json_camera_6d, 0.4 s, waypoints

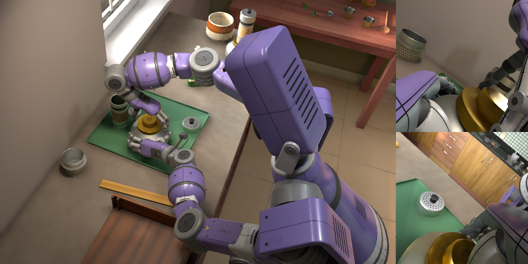R -172 -38 1436, -8 67 74, 99 15 -2, 96, tips 15 -12 123, 21 101 126, 4 107 125, -13 106 122. L -176 7 1461, -18 -45 88, 98 -7 17, 96, tips 16 28 114, 21 -115 118, 4 -117 119, -12 -114 118. Base. Camera 1166, 8 -66 -75
{"right": {"position": [-0.172, -0.038, 1.436], "rotation": [0.123, -0.731, 0.671, 0.989, 0.148, -0.020], "gripper": 0.096, "thumb": [0.015, -0.012, 0.123], "index": [0.021, 0.101, 0.126], "middle": [0.004, 0.107, 0.125], "ring": [-0.013, 0.106, 0.122]}, "left": {"position": [-0.176, 0.007, 1.461], "rotation": [0.013, -0.893, -0.450, 0.984, -0.068, 0.165], "gripper": 0.096, "thumb": [0.016, 0.028, 0.114], "index": [0.021, -0.115, 0.118], "middle": [0.004, -0.117, 0.119], "ring": [-0.012, -0.114, 0.118]}, "base": [0.000, 0.000, 0.000]}

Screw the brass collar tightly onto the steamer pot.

{"right": {"position": [-0.173, -0.037, 1.439], "rotation": [-0.047, -0.747, 0.663, 0.995, 0.019, 0.093], "gripper": 0.073, "thumb": [0.015, 0.000, 0.125], "index": [0.021, 0.097, 0.125], "middle": [0.004, 0.096, 0.125], "ring": [-0.012, 0.095, 0.122]}, "left": {"position": [-0.176, 0.007, 1.462], "rotation": [0.015, -0.897, -0.443, 0.983, -0.068, 0.172], "gripper": 0.096, "thumb": [0.014, 0.027, 0.114], "index": [0.021, -0.112, 0.120], "middle": [0.004, -0.114, 0.120], "ring": [-0.013, -0.112, 0.118]}, "base": [0.000, 0.000, 0.000]}
